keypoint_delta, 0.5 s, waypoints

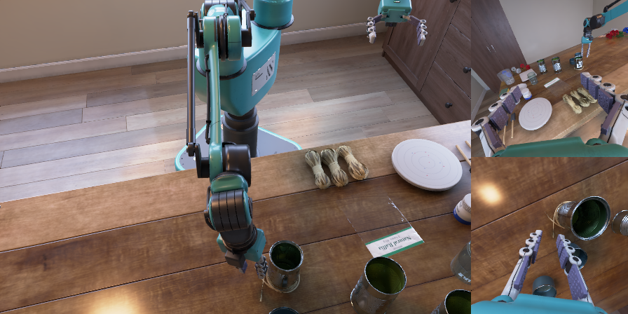R 35 827 406, 17 98 6, 92 -14 -38, 33. L 445 604 967, -15 17 -97, -99 3 16, 116. Camera 928, 0 75 67, 100 0 0

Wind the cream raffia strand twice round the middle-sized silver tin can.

R453443529499498540533492493 L500500500
